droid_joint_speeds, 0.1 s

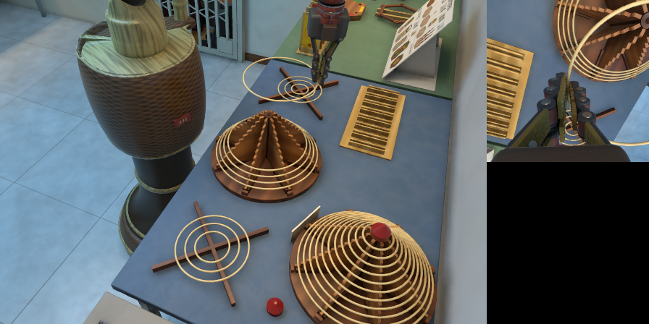R joints -30 11 29 97 0 43 75, 492 273 250, -1 0 -100, -71 -71 0, 3. Torso joints 289. Base. Camera 987 -455 825, -50 46 -73, 68 74 0

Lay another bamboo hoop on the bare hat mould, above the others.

[0.21, 0.14, 0.17, 0.02, 0.00, -0.39, -0.26, 1.00, 0.000, 0.000, 0.000, 0.00]
